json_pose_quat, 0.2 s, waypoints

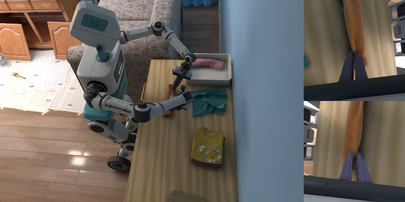R 451 -75 39, -42 27 -87, 90 0 -43, 10. L 450 100 38, -43 -26 -87, -90 0 44, 5. Base. Camera 635 -1081 1493, -18 58 -79, 98 14 -11
{"right": {"position": [0.451, -0.075, 0.039], "rotation": [0.249, -0.704, -0.663, 0.063], "gripper": 0.010}, "left": {"position": [0.450, 0.100, 0.038], "rotation": [0.250, 0.703, -0.662, -0.068], "gripper": 0.005}, "base": [0.000, 0.000, 0.000]}

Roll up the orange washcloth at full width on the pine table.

{"right": {"position": [0.453, -0.075, 0.037], "rotation": [0.234, -0.706, -0.667, 0.053], "gripper": 0.008}, "left": {"position": [0.452, 0.100, 0.036], "rotation": [0.239, 0.705, -0.666, -0.058]}}
